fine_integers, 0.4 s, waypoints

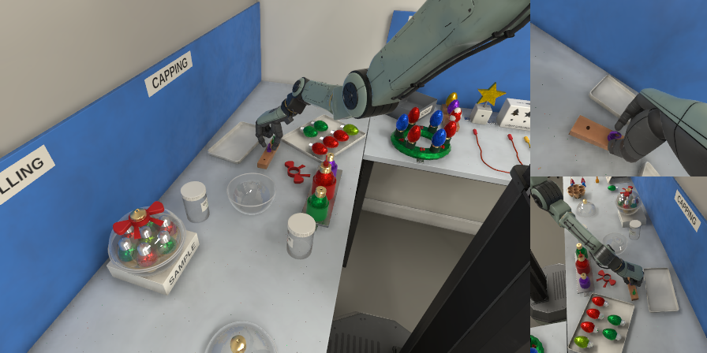R 512 -491 51, 0 0 -100, 97 -25 0, 10, tips 19 36 149, 21 77 150, 8 53 89, -13 49 79. Base. Camera 275 452 713, 20 -74 -64, -97 -25 -1
51162,-49096,5082,24808,19236,-40,1007,1901,3559,14889,2079,7675,14988,796,5277,8923,-1332,4870,7947,0,0,0

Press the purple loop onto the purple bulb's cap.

51156,-49102,5088,24809,19234,-39,7,1910,4395,14896,2086,7123,14997,792,5268,8922,-1330,4880,7779,-6,1,-2
